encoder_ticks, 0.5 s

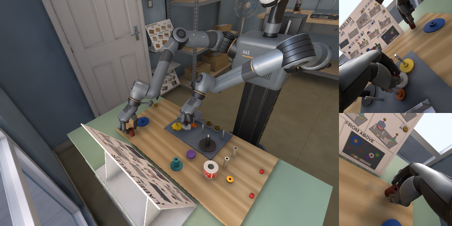R joints 97 55 -122 72 87 -29 55, 762 -317 57, 0 0 -100, 99 -12 0, 27, tips 17 25 124, 25 69 125, 6 68 125, -13 40 67. L joints 114 22 -112 105 62 -59 118, 535 -134 65, 4 1 -100, -100 4 -4, 6, tips 17 -37 123, 25 -58 124, 6 -59 124, -14 -42 56. Torso joints 606. Base. Camera 1032 287 662, -52 -57 -64, -70 71 -6
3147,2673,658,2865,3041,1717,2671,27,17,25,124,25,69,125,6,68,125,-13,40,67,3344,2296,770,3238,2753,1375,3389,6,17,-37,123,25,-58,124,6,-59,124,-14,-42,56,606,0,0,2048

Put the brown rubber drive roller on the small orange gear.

3138,2666,660,2854,3044,1721,2667,3,21,62,109,23,47,118,6,48,117,-13,40,63,3327,2275,751,3219,2733,1387,3406,0,20,-58,115,23,-46,120,6,-48,118,-13,-42,57,606,0,0,2048
